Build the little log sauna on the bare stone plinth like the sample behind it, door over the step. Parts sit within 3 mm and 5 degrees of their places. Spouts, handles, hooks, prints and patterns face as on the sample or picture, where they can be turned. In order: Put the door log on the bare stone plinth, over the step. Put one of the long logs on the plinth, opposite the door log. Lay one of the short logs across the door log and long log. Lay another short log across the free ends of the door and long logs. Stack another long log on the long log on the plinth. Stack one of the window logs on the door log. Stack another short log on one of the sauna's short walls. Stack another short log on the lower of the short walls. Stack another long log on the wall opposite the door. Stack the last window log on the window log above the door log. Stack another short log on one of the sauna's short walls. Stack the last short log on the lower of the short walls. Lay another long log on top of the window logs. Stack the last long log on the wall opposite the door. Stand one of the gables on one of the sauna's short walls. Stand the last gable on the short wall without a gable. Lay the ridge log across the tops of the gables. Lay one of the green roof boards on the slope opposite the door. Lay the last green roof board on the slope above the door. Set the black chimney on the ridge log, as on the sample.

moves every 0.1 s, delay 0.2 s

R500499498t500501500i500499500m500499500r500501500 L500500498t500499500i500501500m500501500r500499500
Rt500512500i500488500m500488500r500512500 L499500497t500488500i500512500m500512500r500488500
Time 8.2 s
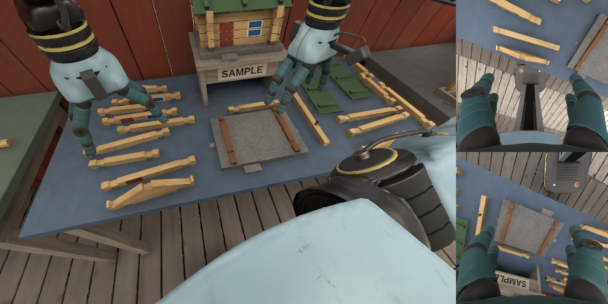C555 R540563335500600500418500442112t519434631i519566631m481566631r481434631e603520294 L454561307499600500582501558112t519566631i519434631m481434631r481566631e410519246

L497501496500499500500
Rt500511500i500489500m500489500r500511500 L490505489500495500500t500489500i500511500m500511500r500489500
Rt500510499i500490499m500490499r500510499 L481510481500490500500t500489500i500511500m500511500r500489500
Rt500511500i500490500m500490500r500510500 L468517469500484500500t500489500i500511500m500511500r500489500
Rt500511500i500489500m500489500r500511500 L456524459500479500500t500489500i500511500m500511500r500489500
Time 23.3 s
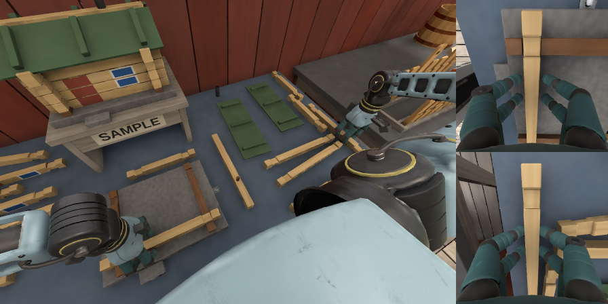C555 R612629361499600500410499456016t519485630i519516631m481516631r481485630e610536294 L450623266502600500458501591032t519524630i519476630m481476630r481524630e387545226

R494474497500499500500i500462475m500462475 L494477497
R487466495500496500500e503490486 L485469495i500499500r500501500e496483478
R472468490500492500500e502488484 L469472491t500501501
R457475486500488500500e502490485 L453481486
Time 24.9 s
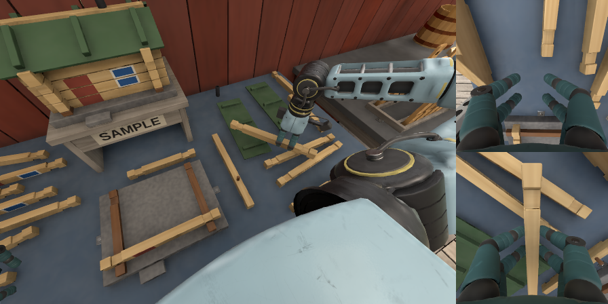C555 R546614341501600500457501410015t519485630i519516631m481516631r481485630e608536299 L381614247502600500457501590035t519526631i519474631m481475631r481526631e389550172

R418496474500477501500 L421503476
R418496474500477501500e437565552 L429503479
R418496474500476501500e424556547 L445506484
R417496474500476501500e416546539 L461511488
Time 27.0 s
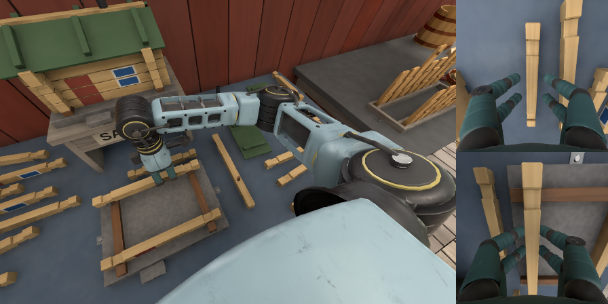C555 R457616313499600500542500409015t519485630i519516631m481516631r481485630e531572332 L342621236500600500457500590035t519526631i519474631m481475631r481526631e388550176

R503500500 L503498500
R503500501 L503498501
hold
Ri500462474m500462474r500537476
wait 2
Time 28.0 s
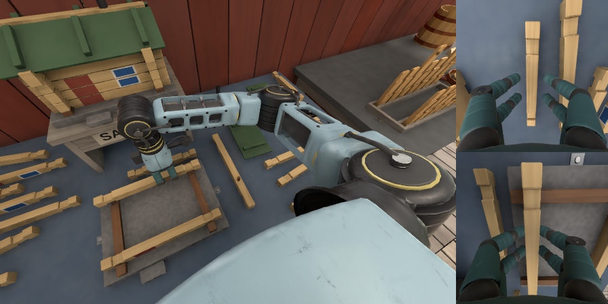C555 R457617313499600499543500410015t519485630i519516631m481516631r481485630e531572332 L343621236500600500457500590035t519526631i519474631m481475631r481526631e388550176

R503511501 L503515500
R502509500499500501500 L502516500
R501508500 L502513500
R501507500 L501509500
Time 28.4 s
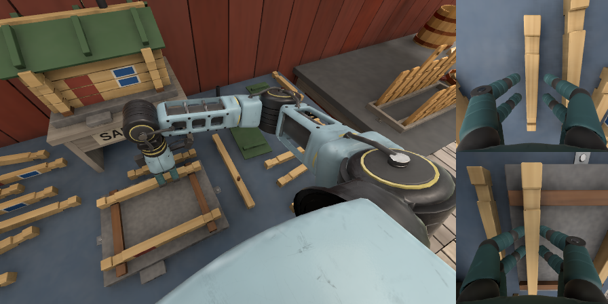C555 R458620313498600499543499410015t519485630i519516631m481516631r481485630e532573332 L343625237500600500457500591035t519526631i519474631m481475631r481526631e388551176

R501506500 L501504500
hold
hold
hold
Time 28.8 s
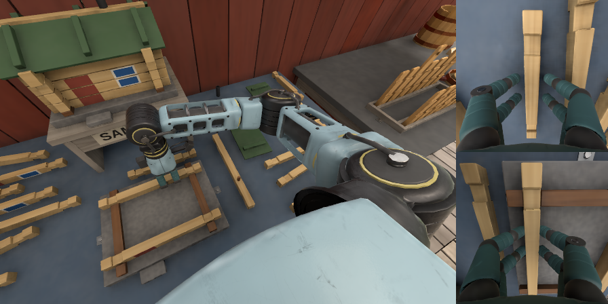C555 R457623313498600498543499410015t519485630i519516631m481516631r481485630e533575332 L343628237500600500457500591035t519526631i519474631m481475631r481526631e388551177

hold
Rt500513495i500478489m500478489r500521490 L501500500t500488500i500511500m500511500r500489500
Rt500501500i500501500m500501500r500501500e500500500 Lt500492498i500511498m500512497r500489498e499496503
Rt500498500i500502500m500502500r500498500 Lt500495499i500503500m500505499r500497500
Rt500496500i500504500m500504500r500496500 Lt500496500i500504500m500502500r500496500
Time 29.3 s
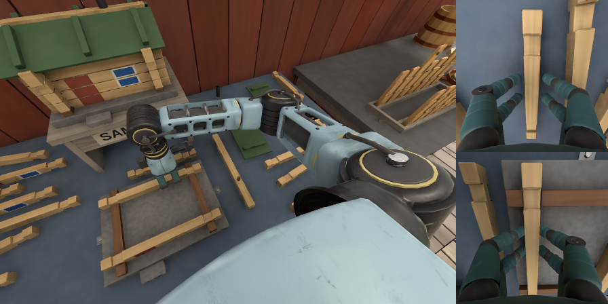C555 R457623313498600498543499410016t519484630i519516631m481516631r481484631e533575332 L343629237500600500457500591026t519521632i519478631m481479631r481522631e387551177

L502499499t500490497i500513496m500513496r500487496
Lt500479491i500530485m500530485r500470485
Rt500499500i500502500m500502500r500498500 Lt500471483i500542471m500542471r500459472
R502498500t500498500m500502500r500498500 L501498500t500473485i500540473m500540472r500461474
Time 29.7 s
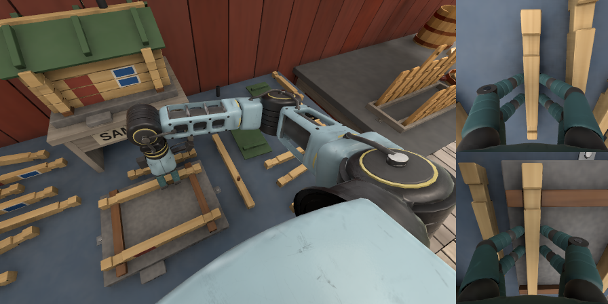C555 R457623313498600498543499410024t519481630i519520631m481520631r481481631e533575332 L343629237500600500458500591018t519516631i519483631m481483631r481517631e387550178

R502496500t500498501r500498500 L501493500i500540473m500540472
R501491500t500498501i500501500 L502486500500501500500t500474485i500541472m500541471r500462474
R500482504501500500500r500499500 L507474502500503500500
R498474509502500500500 L513465506500506500500
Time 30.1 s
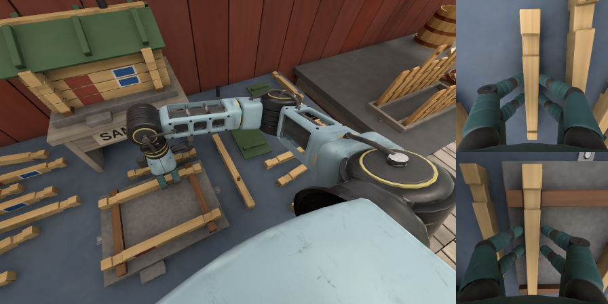C555 R458622313498600498543499410027t519478631i519522631m481522631r481479631e533575332 L343628237500600500458500591015t519515630i519483630m481484630r481515630e387550178

R495475519503500501500 L527466513500514500500
R491483529505500501500 L541473521500521500500
R488494537506501501500 L556482529500530500500
R487504539507501501500 L567487534500535500500
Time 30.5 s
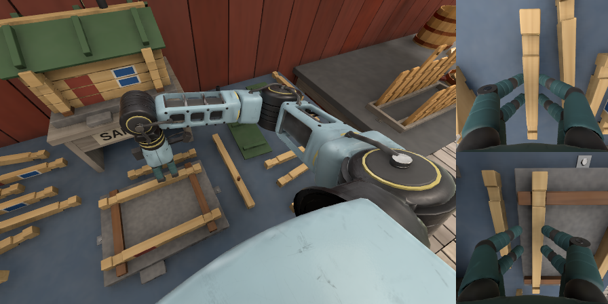C555 R456615317498600500543501410029t519478631i519522631m481522631r481478631e532572333 L348619239500600500466500594015t519515630i519483630m481484630r481515630e388550175

R488512533506501501500 L574489537500539500500
R491517525 L577490539500541499500
R496517515503500501500 L579490539500542499500e491489530
R499514507 L579491539500542499500e490486537
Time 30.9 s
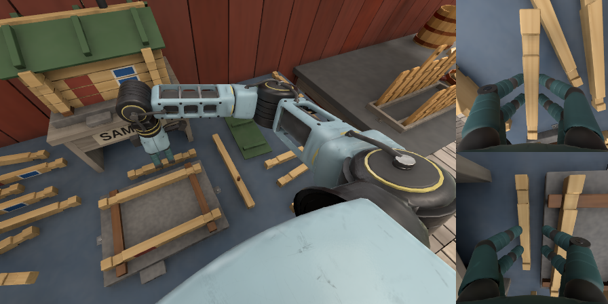C555 R452617329497600506542507410029t519478631i519522631m481522631r481478631e530569333 L368614250499600500503500600015t519515630i519483630m481484630r481515630e388549175

L579491539500541499500e490484543
R501504500 L579491539500541499500e492483552
L579491539500541499500e495483559
L578491538500541499500e499483564
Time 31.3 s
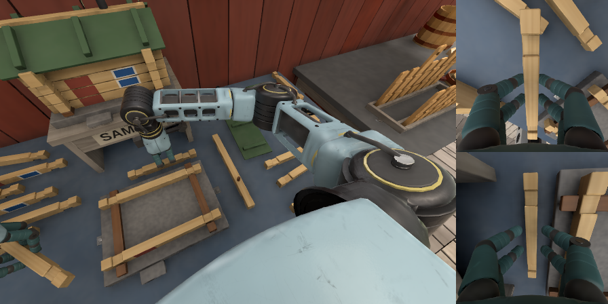C555 R451621331497600508542509410029t519478631i519522631m481522631r481478631e529571332 L392612263499600500546501589015t519515630i519483630m481484630r481515630e385546185

R501499500 L573492535500538499500e503486563
L565494531500534499500e507488559
L550500524500526499500
L535507516500518499500
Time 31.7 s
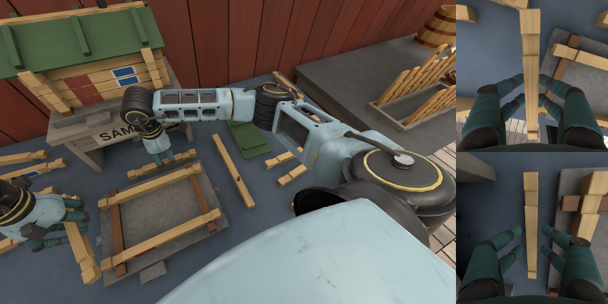C555 R451621331496600508542509410029t519478631i519522631m481522631r481478631e529571332 L415609274499600499580501561015t519515630i519483630m481484630r481515630e384540204

L520511509501510498500
L510513504501505499500
L504509501
hold
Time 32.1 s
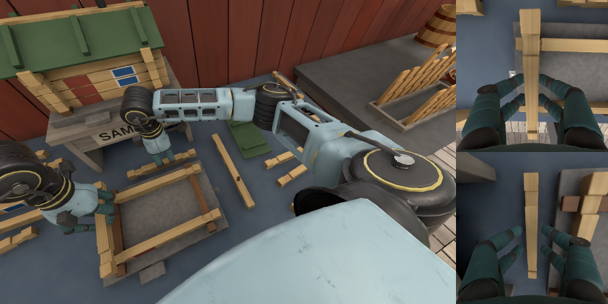C555 R451621331496600508542509410029t519478631i519522631m481522631r481478631e529570332 L426610280500600499590501543015t519515630i519483630m481484630r481515630e386538217

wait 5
L501500499
R500499499 L500500499t500474486i500541471m500541470
hold
hold
hold
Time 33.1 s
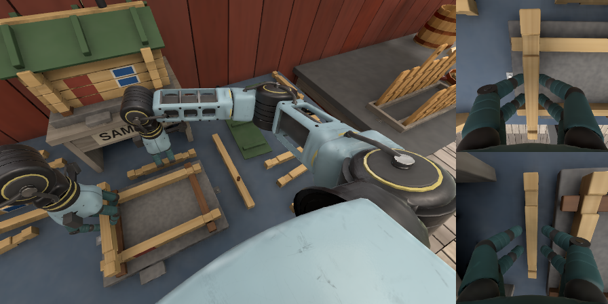C555 R451621331496600508542509410029t519478631i519522631m481522631r481478631e529570332 L427612280500600500590500543015t519515630i519483630m481484630r481515630e386539218

hold
R501502499 L501503499500501500500
R501505500 L501506499499501500500
R501509500500500501500 L501511500499502500500
R500513501 L501513500499502501500
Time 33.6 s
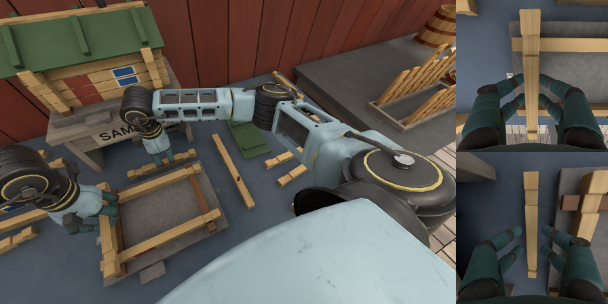C555 R450621331496600508542509410029t519478631i519522631m481522631r481478631e529570332 L426613280500600500591500542015t519515630i519483630m481484630r481515630e386540218

R500516501 L501512500
R500517501 L501510499
R501514500 L501508499
R501509500 L501507499
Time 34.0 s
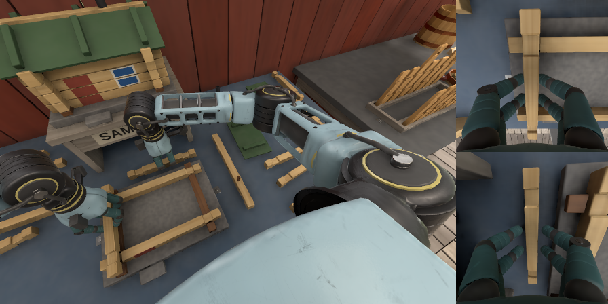C555 R450625332496600508542509410029t519478631i519522631m481522631r481478631e529572332 L427617280499600499591501541015t519515630i519483630m481484630r481515630e386541219

R501505499 L501505500
L501504500
hold
hold
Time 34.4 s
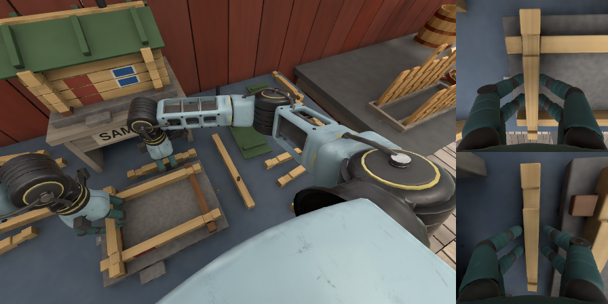C555 R450629332496600508542509410029t519478631i519522631m481522631r481478631e529573331 L427619280499600499591501540015t519515630i519483630m481484630r481516630e386542220

L501500499
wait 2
R500500500t500505500i500495500m500496500r500504500 Lt500486494i500524488m500524488r500478490
L501499499t499500500i500501500m500500499r500499500
Rt500505500i500495500m500496500r500504500 Lt500502500i500498500m500498500r500502500
Rt500505500i500495500m500496500r500504500 Lt500504500i500496500m500496500r500504500
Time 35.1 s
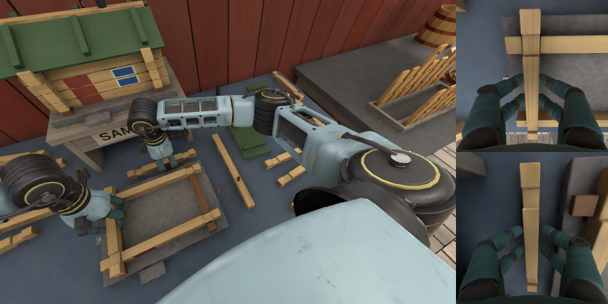C555 R450629332496600508542509410025t519480631i519520631m481521631r481479631e529574331 L427620280499600499591501540016t519515630i519483630m481484630r481516630e386542220

Rt500501500i500499500m500496500r500504500 Lt500507500i500493500m500493500r500507500
Rt500506498i500492497m500492498r500507498 Lt500509500i500492500m500492500r500508500
Rt500517492i500475488m500476489r500523489 Lt500506500i500495500m500494500r500506500
Rt500526486i500462477m500464478r500536478 Lt500503500m500497500
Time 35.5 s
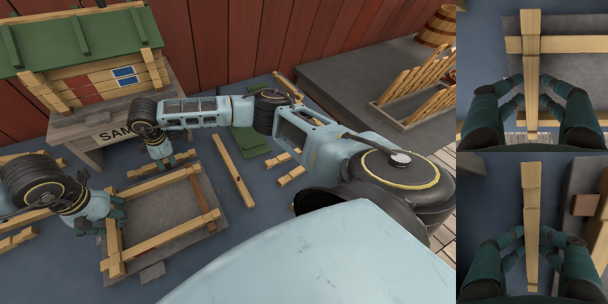C555 R450629332496600508542509410020t519482632i519518632m481518631r481482631e529574331 L427619280499600499591501541027t518521630i519478631m481478631r481521630e386542220

R501495499i500462477m500464477r500536478 L501495500t500500501
R502489498t500525487i500461475m500463476r500535478 L500488500t500500501
R503475496500498500500t500526486i500460473m500461474r500537476 L495477499500497500500r500500501
R506463494500495500500i500459472m500461473r500537475 L486469499500492500500
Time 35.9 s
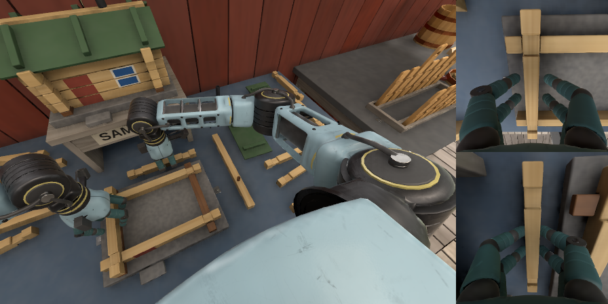C555 R450628332496600508542509410015t519485630i519517631m481516631r481485630e529574331 L427619280499600499591501541035t518525631i519474631m481474631r481526630e386542220

R510456489500488499500 L470473498500483500500
R515456484499480499500 L453483498500474500500
R521466480499469498500 L436495497500465500500e495501472
R527478476499460498500 L424502497500459500500e495503470
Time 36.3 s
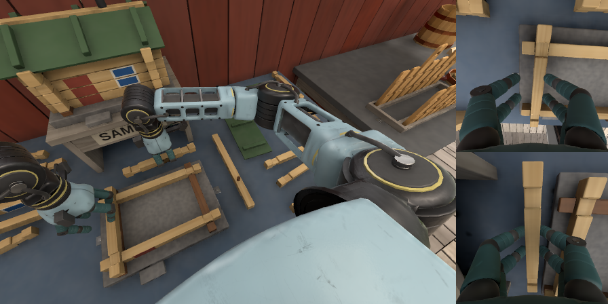C555 R452617330495600508549509413015t519485630i519517631m481516631r481485630e530570332 L421611280500600499587501550035t518525631i519474631m481474631r481526631e385540216

R530488473499453498500 L417505496501455501500
R533493471499450499500 L414506495500453501500
R534496471498448499500 L413507495500452502500
R534497471499447499500 L413507495500451501500
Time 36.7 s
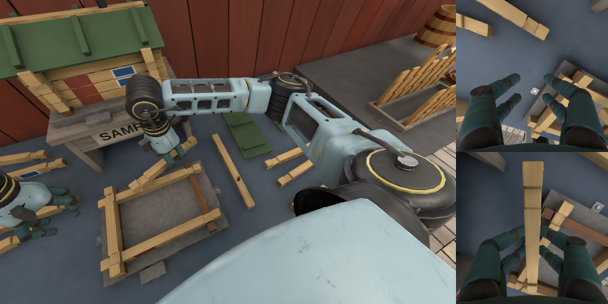C555 R460610322494600505581508441015t519485630i519517631m481516631r481485630e536567335 L397611279501600499557500583035t518525631i519474631m481474631r481526631e384541207

R534497471499447500500 L412507495500451502500
R533497471499449501500 L414507495500452502500
R530497473499453501500 L419506496500456502500
R526499477499460501500 L428506496500461502500e502506527
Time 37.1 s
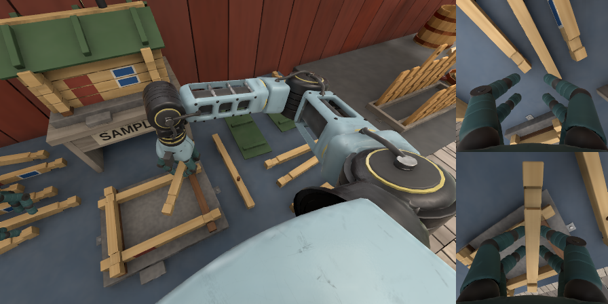C555 R470609313493600501600507495015t519485630i519517631m481516630r481485630e545566336 L369613278501600499506501600035t518525631i519474631m481474631r481526631e383543204

R519504483499470501500 L445509497501469502500
R513510488499480500500 L462513498501478502500
R507513493499489500500 L479515499
R503513496 L491514500
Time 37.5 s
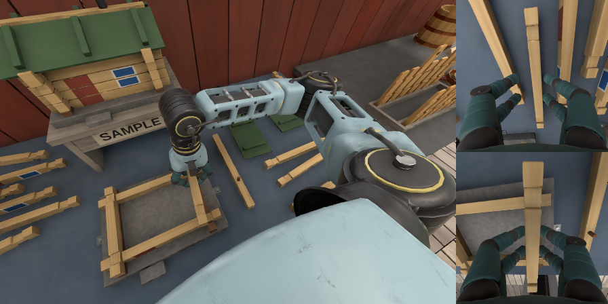C555 R478610306492600497593509536015t519485630i519517631m481516630r481485630e552566336 L347616277501600500465501594035t518525631i519474631m481474631r481526631e384546210

R502509498500498500500 L498510500500498501500
R501504499 L500505500
hold
hold
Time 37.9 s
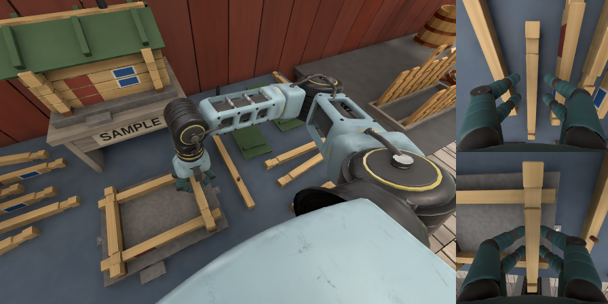C555 R479613305492600496590509542015t519485630i519517631m481516630r481485630e554567336 L343621277501600500458500591035t518525631i519474631m481474631r481526631e384548214

hold
R501503500 L502501500
R501506500501499499500 L502504500
R500510500501499498500 L503509500
R500511500502498497500i500459471m500460472 L503513500
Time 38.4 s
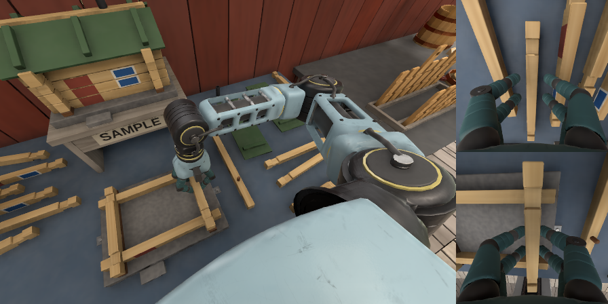C555 R479614305492600496590509542015t519485630i519517631m481516630r481485630e553567336 L343621277500600500458500591035t518525631i519474631m481474631r481526631e384549214

R500511500 L502516500
R501510499 L502516500
R501508499 L502513499
R501507499r500538475 L502509499500501501500
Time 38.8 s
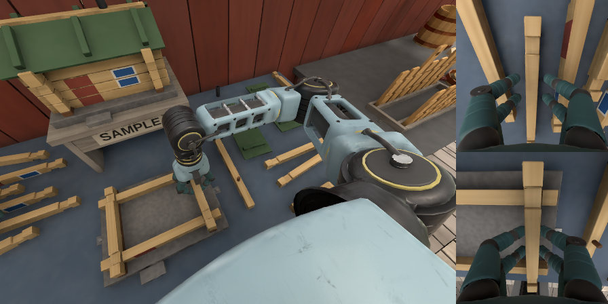C555 R478618305495600497590506544015t519485630i519516631m481516630r481485630e552569335 L344626277500600500458500591035t518525631i519474631m481474631r481526631e384550214

R501505500
R501504500
L501500500500500500500
hold
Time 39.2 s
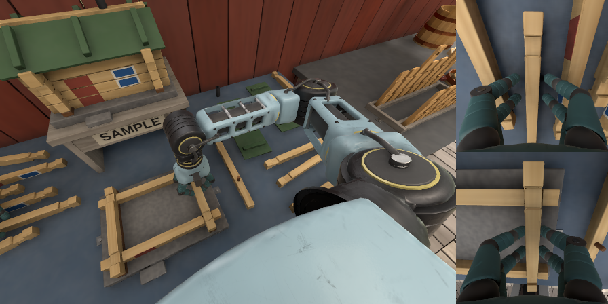C555 R478620305495600498590505544015t519485630i519516631m481516630r481485630e552570335 L344629277500600500459500591035t518525631i519474631m481474631r481526631e384552215

hold
hold
Rt500520491i500466480m500468481r500531483 Lt500494500i500505501m500505501r500493500
R501500499t500507497i500487495m500488495r500511495 L501500499t500489500i500511501m500511501r500488500
Rt500499500i500501500m500501500r500499500 Lt500492500i500508500m500508500r500495499
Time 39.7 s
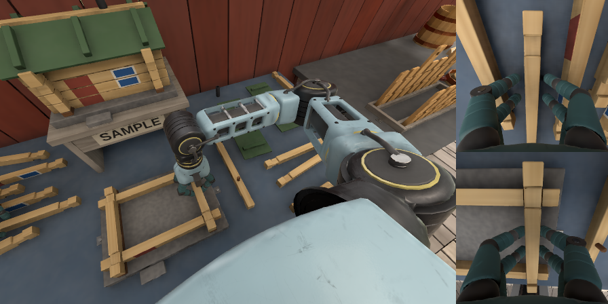C555 R478620305495600498590505544015t519485630i519516631m481516630r481485630e552570335 L344629277500600500458500591035t518525631i519474631m481474631r481526631e385552215

Rt500497500i500503500m500503500r500497500 Lt500492497i500513496m500513496r500487495
Rt500496500i500505500m500505500r500496500 Lt500482492i500527487m500527487r500472486
Rt500492500i500508500m500508500r500492500 Lt500473485i500539475m500538476r500460475
Lt500472485i500541473m500540473r500459473
